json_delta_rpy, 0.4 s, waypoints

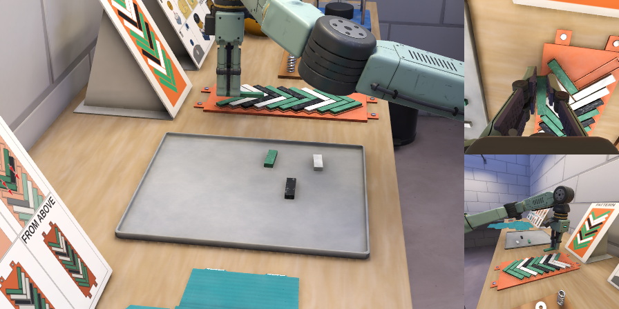R 764 -182 57, 0 11 -99, 11 -99 -10, 14. Base. Camera 563 1111 586, 13 -88 -46, -99 -15 1

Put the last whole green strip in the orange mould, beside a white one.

{"arm": {"position": {"x": 26.6, "y": -93.0, "z": -7.5}, "rotation": {"roll": 0.9, "pitch": -0.8, "yaw": -42.1}, "grip": 0.00}}
